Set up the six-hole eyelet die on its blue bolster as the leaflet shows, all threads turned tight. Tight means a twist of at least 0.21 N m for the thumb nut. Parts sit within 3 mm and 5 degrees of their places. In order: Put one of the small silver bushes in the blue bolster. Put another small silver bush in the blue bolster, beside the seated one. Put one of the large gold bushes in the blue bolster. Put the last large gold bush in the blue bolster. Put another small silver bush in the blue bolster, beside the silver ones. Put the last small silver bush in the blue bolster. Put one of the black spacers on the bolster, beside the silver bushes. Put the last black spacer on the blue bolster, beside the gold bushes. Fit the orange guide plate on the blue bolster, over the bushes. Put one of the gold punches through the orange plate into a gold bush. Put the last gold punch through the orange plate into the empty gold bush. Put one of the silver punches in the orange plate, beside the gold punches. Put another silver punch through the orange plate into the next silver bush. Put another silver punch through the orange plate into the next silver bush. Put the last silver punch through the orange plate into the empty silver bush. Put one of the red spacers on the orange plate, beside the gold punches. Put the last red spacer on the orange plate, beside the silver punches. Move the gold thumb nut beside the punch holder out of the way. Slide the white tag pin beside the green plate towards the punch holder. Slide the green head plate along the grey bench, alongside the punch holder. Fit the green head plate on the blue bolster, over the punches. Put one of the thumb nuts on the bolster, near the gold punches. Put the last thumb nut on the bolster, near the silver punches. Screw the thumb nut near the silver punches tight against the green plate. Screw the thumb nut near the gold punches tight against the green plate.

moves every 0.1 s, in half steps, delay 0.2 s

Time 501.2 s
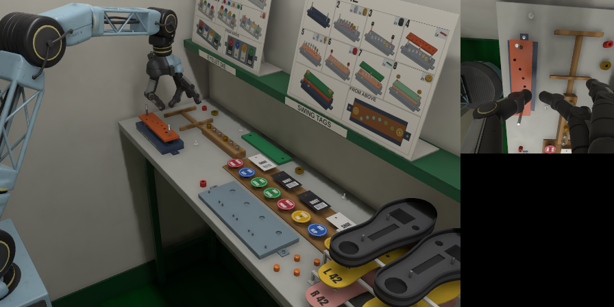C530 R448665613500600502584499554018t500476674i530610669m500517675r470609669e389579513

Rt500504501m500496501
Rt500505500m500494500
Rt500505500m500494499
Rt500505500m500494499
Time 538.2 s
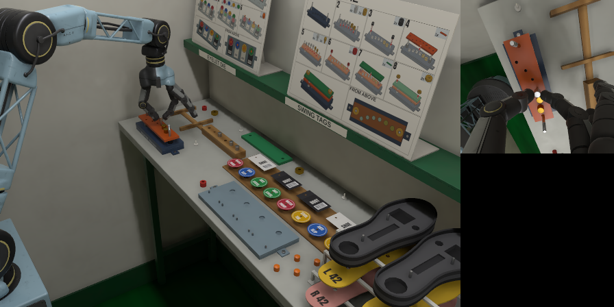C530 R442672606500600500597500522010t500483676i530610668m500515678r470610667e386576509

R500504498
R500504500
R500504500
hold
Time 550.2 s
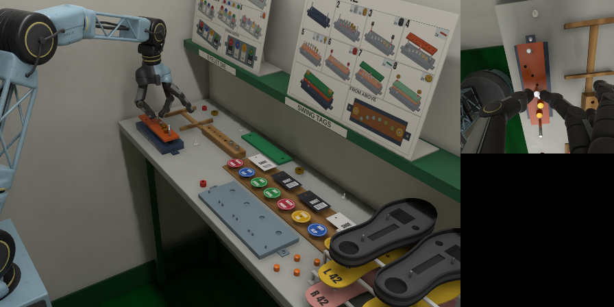C530 R439671609500600500592500539010t500482676i530610668m500514678r470610668e386577510

R500504500
hold
R500504498
R500504498
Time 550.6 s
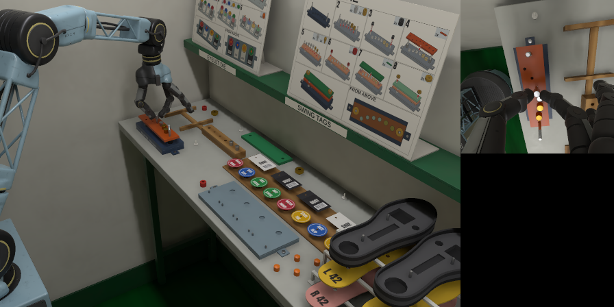C530 R439672611500600500592500539010t500482676i530610668m500514678r470610668e386577511

R500506498
hold
hold
hold
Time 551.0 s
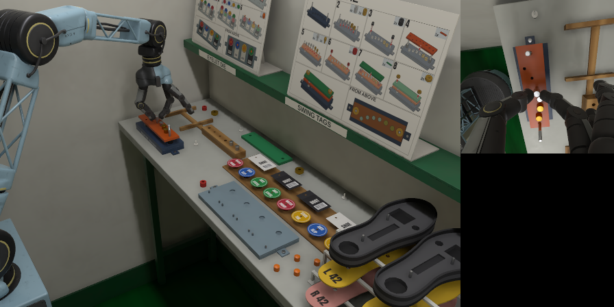C530 R439673610500600500592500539010t500482676i530610668m500514678r470610668e386577511

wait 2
R500502500
R500506500
R500508500
R500510500
R500508500
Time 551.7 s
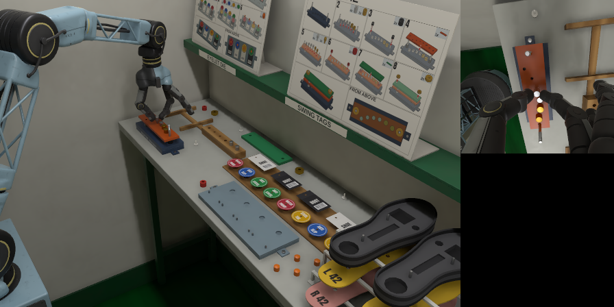C530 R439674610500600500592500539010t500482676i530610668m500514678r470610668e386577511

R500508500
R500508500
R500510500
hold
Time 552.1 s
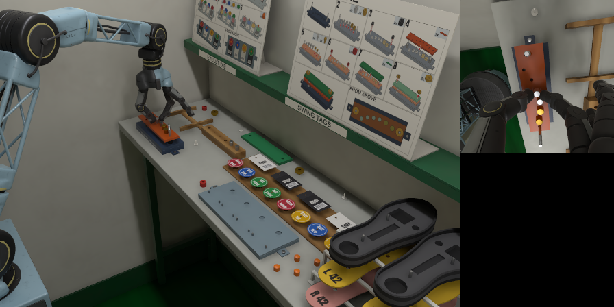C530 R439675610500600500592500539010t500482676i530610668m500514678r470610668e386578512

R500502500
R500502500
hold
hold
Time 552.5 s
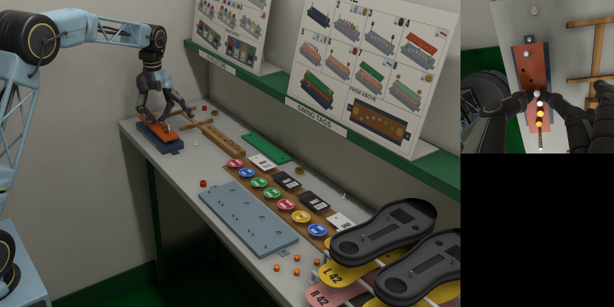C530 R439677610500600500592500539009t500482676i530610668m500514678r470610668e386578512

Rt500503499m500495498r500499501
Rt500504499i500498502m500494498r500498502
Ri500495503m500493497r500496503
Rt500505498i500493504m500492497r500493504
Ri500494504m500491496r500492504
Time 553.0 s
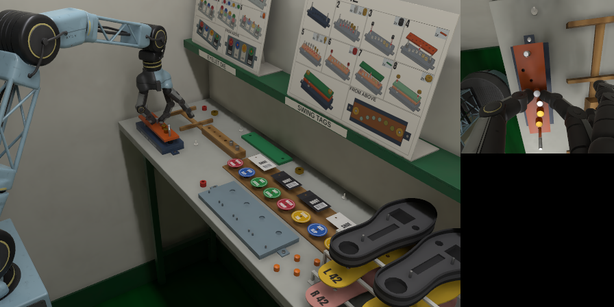C530 R439677610500600500592500539008t500482675i530610668m500514678r470610668e386578512

Rt500504499i500496502m500494498r500495503
R500500500t500501500i500501500m500498499r500502499
Rt500499500i500504498m500501500r500506497
Rr500505497
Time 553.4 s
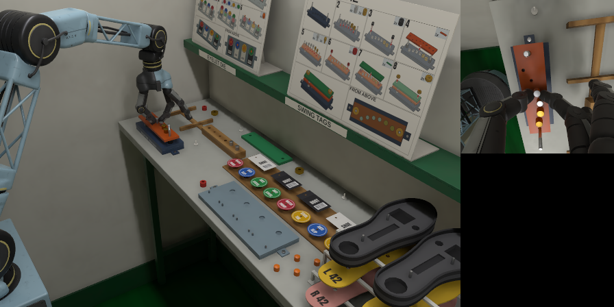C530 R439677610500600500592500539008t500483675i530603672m500513678r470602673e386578512

Rt500498500m500501500
Rt500498500m500501500
Rt500496500m500503500
Rt500494500i500505496m500507500r500506496
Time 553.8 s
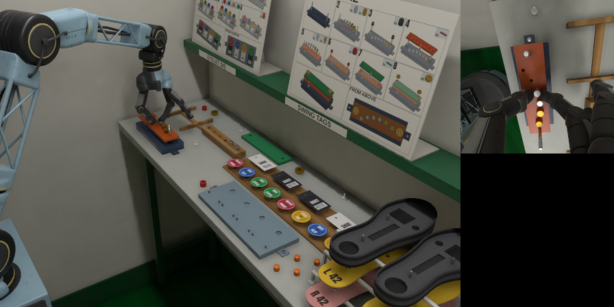C530 R439677610500600500592500539010t500481675i530607670m500515678r470607670e386578512

Rt500493501i500511492m500507500r500511492
Rt500494501i500513491m500505500r500512491
Rt500495500i500512491m500501500r500510493
R500498500t500496500i500507494r500507495
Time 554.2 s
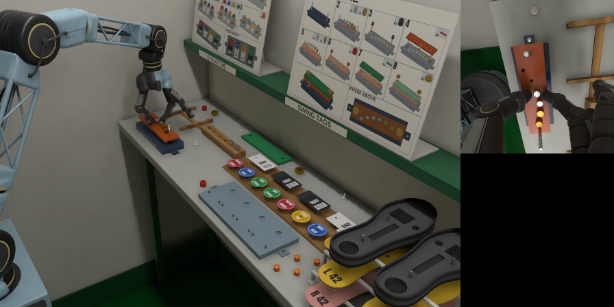C530 R439677610500600500592500539018t500478675i530609669m500519678r470610668e386578512

Ri500504496r500505496
Rt500501500i500502498
Rt500504500i500505496
Ri500505496
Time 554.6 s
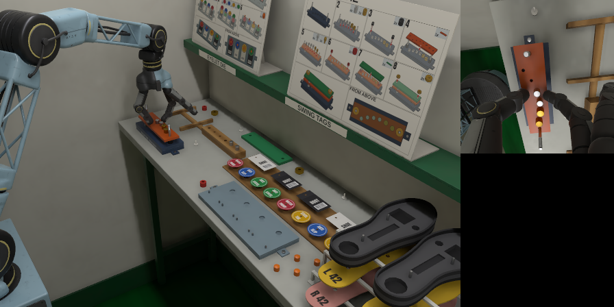C530 R439676611500600500592500539026t500472676i530621660m500521678r470623659e386578512

hold
R500496500t500502500
R500482500
R503464496500498500500
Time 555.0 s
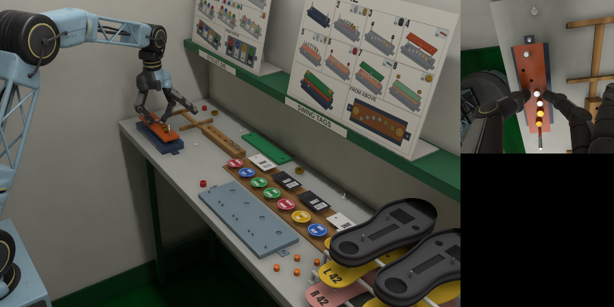C530 R439676611500600500592500539023t500476676i530624657m500521678r470625657e386578512

R518444492500492500500
R538438483500484500500
R574458470500474500500
R599490457500464500500
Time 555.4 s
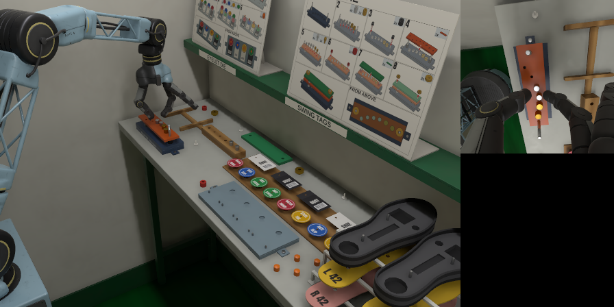C530 R440670610500600500591500541021t500477676i530623658m500521678r470625657e386577511

R617518451500458500500
R617528449500454500500
R615532450500454500500
R615534450498454500500
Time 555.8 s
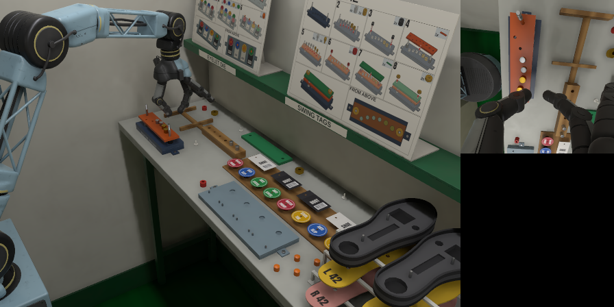C530 R455665604500600500581500558021t500477676i530623658m500521678r470625657e394578508

R615534450500456500500
R612532452500460498500
R599530457500468498500
R579524465500476498500
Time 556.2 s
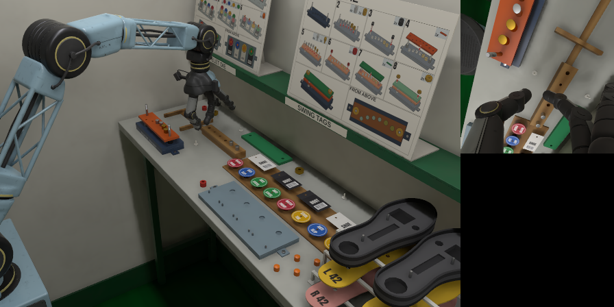C530 R481673592499600500555501584021t500477676i530623658m500521678r470625657e407583506

R556520475500486500500
R536512483500492500500
R518506493
hold
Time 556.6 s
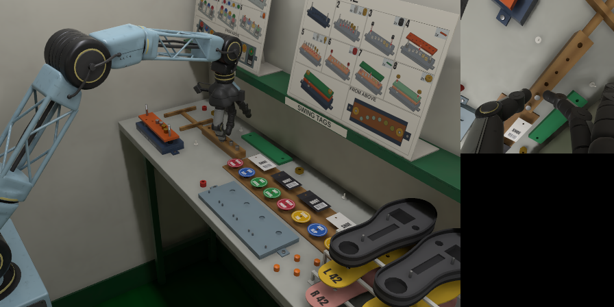C530 R498678584499600500539500592021t500477676i530623658m500521678r470625657e417589505

hold
hold
hold
R508502500
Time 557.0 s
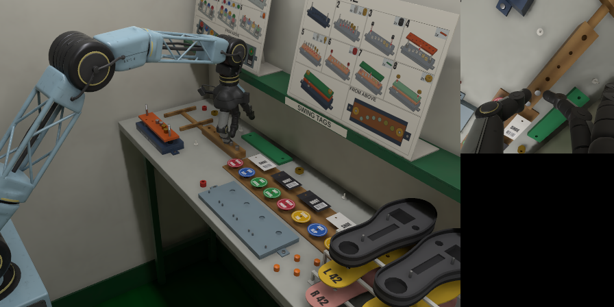C530 R500679584499600500537500593021t500477676i530623658m500521678r470625657e419589505

R515506499
R513512499
R504516499
R500516500
R500514500
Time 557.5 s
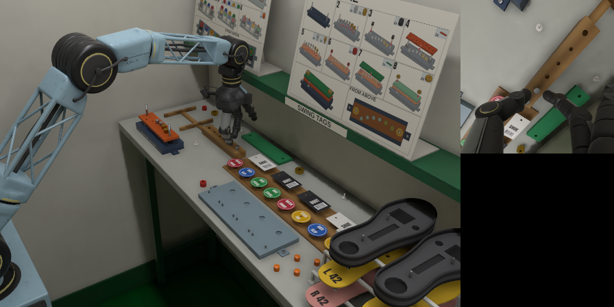C530 R502680583499600500537500593021t500477676i530623658m500521678r470625657e420591505

R500510500
hold
R500502500
hold
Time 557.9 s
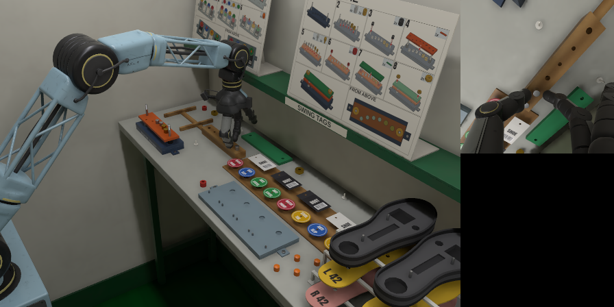C530 R502683584499600500537500593021t500477676i530623658m500521678r470625657e420591506

hold
Rt500503500m500497500
Rt500504500m500495500
hold
Rt500504500m500495500
Rt500504500m500495500
Rt500504500m500495500
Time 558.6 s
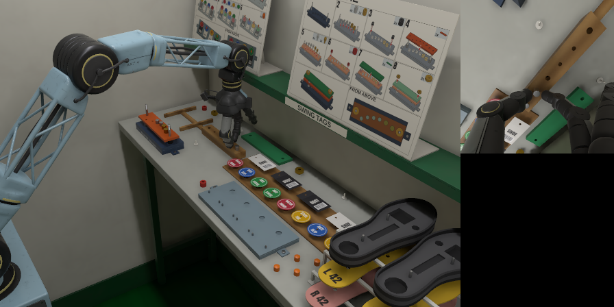C530 R502683584500600500537500593015t500479676i530623658m500517678r470625657e420591506

Rt500499500m500499500
R500502500t500502499i500500499m500495498r500498502
Rt500505498i500496503m500491496r500493506
Ri500492506
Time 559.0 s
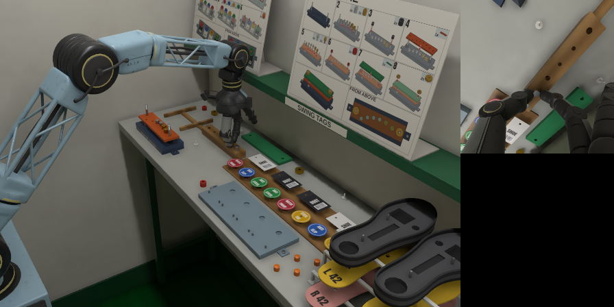C530 R502683584500600500537500593011t500481676i530623658m500514678r470625657e420591506

Rt500506498i500492506r500492506
Ri500495504r500492506
Ri500498501r500492506
Rr500492505
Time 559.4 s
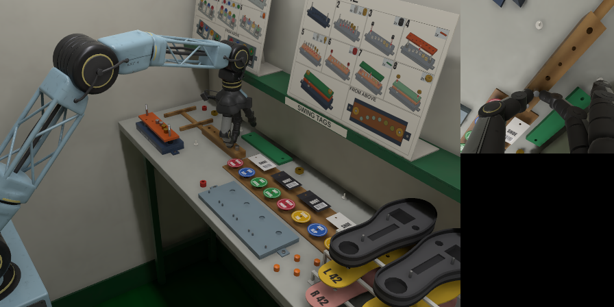C530 R502683584499600500537500593009t500481676i530610669m500513678r470616664e420591506

Rr500492505
Ri500502498r500492505
Rr500492505
R500500500r500492504
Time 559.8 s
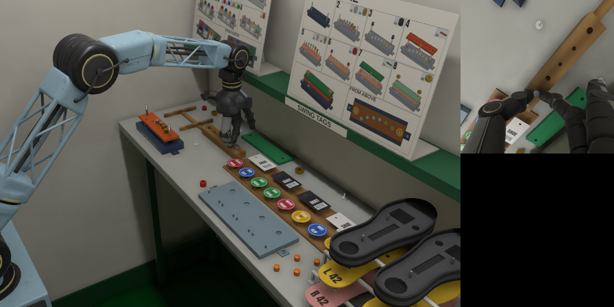C530 R502683584499600500537500593009t500481675i530604673m500513678r470607670e420591506

R500498500
R500492500m500494498
R500482500t500503499i500508494m500497499r500501499
R500472500i500511493r500506497
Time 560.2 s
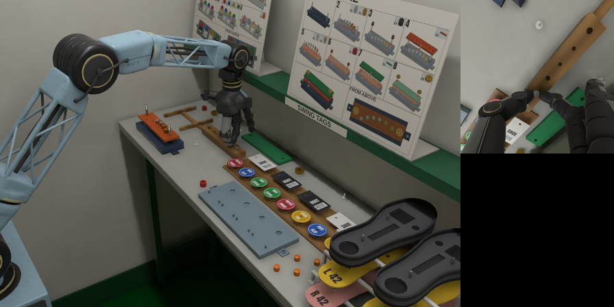C530 R502683584499600500537500593009t500481675i530602674m500513678r470598675e420591506

R500464500i500512492r500509495
R495462503i500511492r500509495
R488464510
R470472526i500505496r500504498
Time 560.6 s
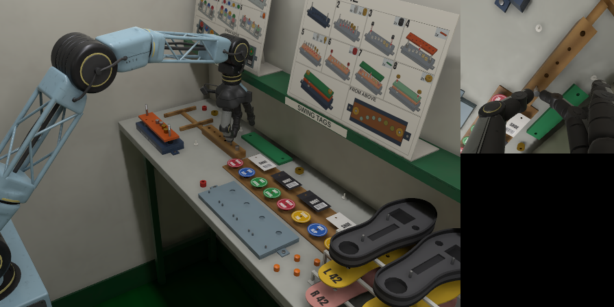C530 R502677584500600500537500593010t500481675i530610669m500514678r470604672e420590505

R447478546498500498500
R422476561
R403466565
R392454559
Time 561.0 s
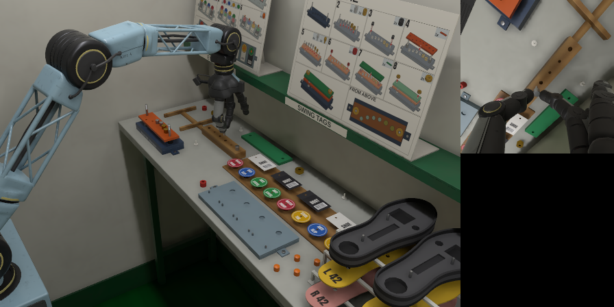C530 R495671590500600500537500593010t500481675i530611668m500514678r470609669e416589507

R385446554
R384442547
R386440546
R387442544
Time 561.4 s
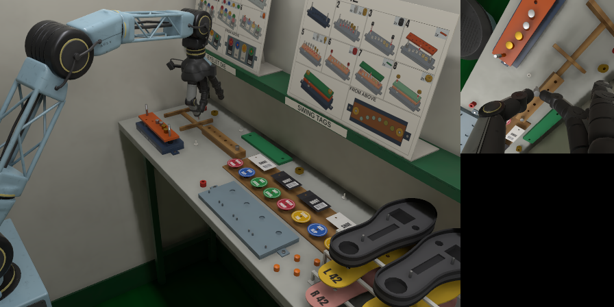C530 R472662602501600499537500593009t500481675i530612668m500514678r470609669e406584509

R382448545502500502500
R387480540i500505496r500501499
R398530530
R425572517
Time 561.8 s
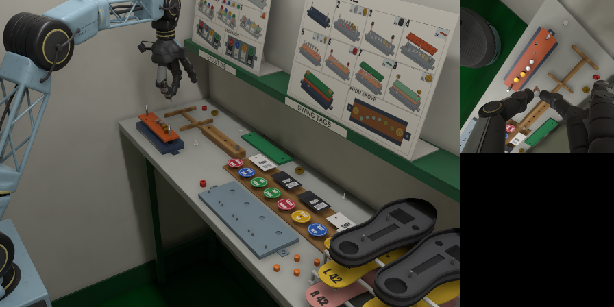C530 R449651611501600500537499593009t500481675i530612668m500514678r470609669e395579510

R452588504500500502500
R478578497
R492558498i500504497m500495498r500498501
R498532500t500504499i500502498m500494498r500496502
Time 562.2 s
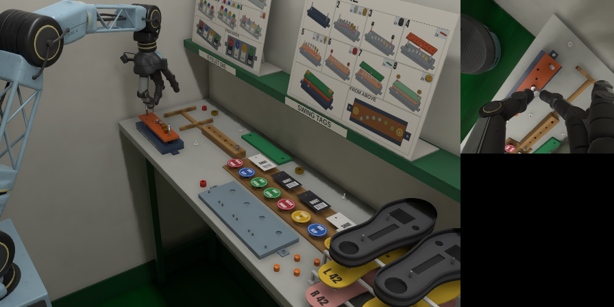C530 R435665614500600499538500593009t500481675i530612667m500514678r470610668e389578510

R500514500i500501499m500493497r500494503
Rt500503499m500496498r500496502
R500500498i500504497r500501500
Ri500506495m500496499r500503499
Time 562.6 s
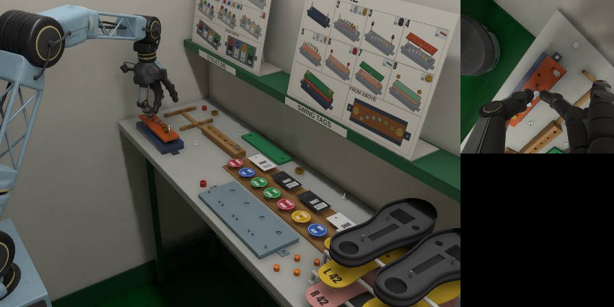C530 R434671615500600500538500593009t500482676i530610669m500514678r470606670e389578511

Rr500504498
hold
hold
R497500504
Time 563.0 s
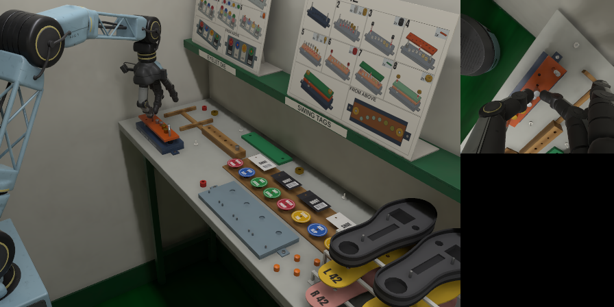C530 R434671614500600500537500593010t500482676i530610669m500514678r470608669e389578511

R495502505
R495504503
R500504500
R502504498
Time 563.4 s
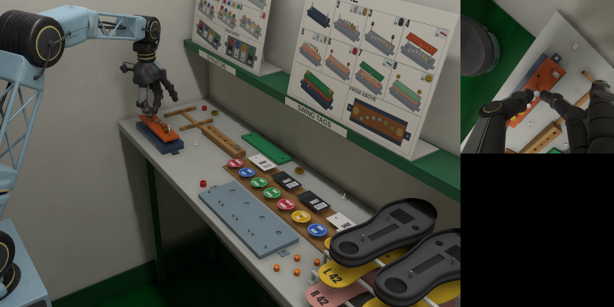C530 R434671615500600500537500593010t500482676i530610669m500514678r470609669e389578511

R502506498
hold
R500504500
R500502500
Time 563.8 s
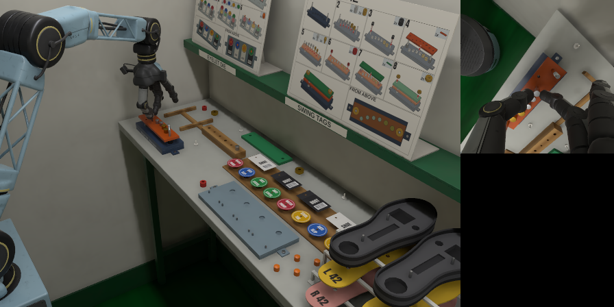C530 R434673615500600500537500593010t500482676i530610669m500514678r470609669e389578511

hold
hold
hold
hold
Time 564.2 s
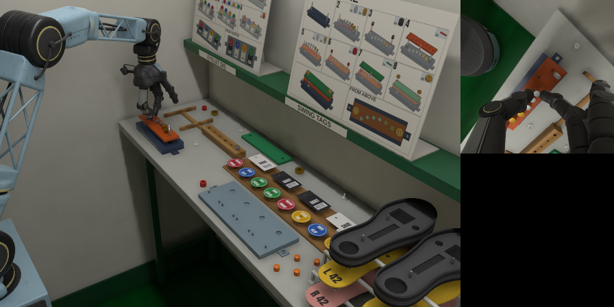C530 R434673615500600500537500593010t500482676i530610669m500514678r470609669e389579511

R500502500
R500506500
R500510500
R500510500
R500508500
R500506500
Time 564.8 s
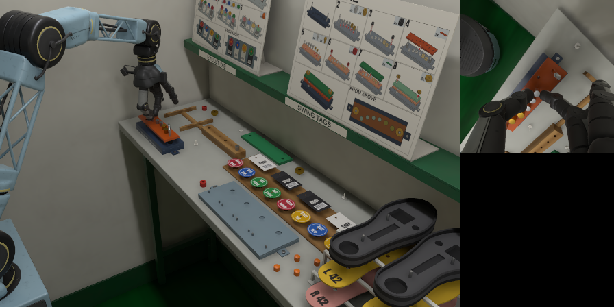C530 R434674615500600500537500593010t500482676i530610669m500514678r470609669e390579512

R500506498
R500506498
R500504500
R500502500
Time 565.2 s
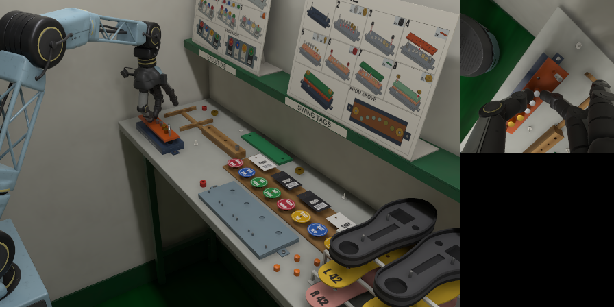C530 R434676615500600500537500593010t500482676i530610669m500514678r470609669e390579512

R500502500
hold
hold
hold
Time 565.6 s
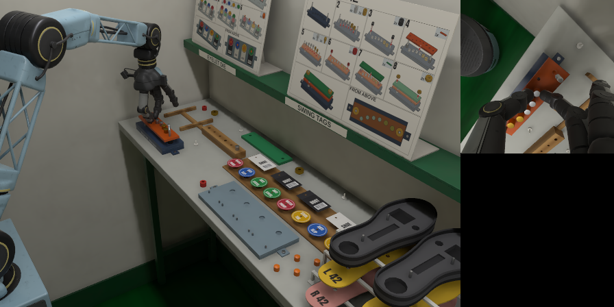C530 R434677615500600500538500593010t500482676i530610669m500514678r470609669e390579512

hold
Rt500501500i500504497m500498499
Rt500500501i500501500m500499500
Rt500499500m500501500
Rm500501500
Rt500498500i500499500m500501500
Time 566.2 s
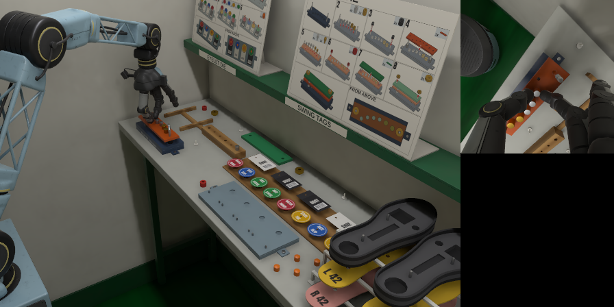C530 R434677615500600500538500593010t500481676i530609669m500515678r470609669e390579512

Rt500498500i500501500m500501500
Rt500495500m500504500
Rt500495500i500501500
Rt500495500
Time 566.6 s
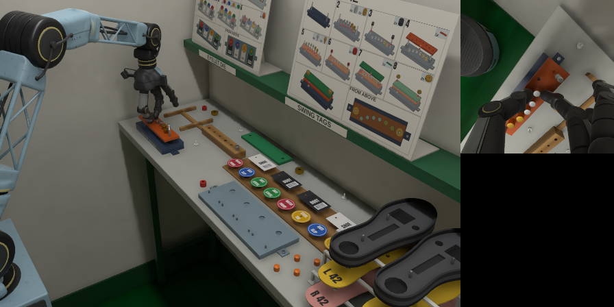C530 R434677615500600500538500593013t500480676i530610669m500516678r470609669e390579512

Rt500496500
R500498500
R500496500
Rt500501500i500503498m500502500r500504498
Rt500503500i500509493r500509494
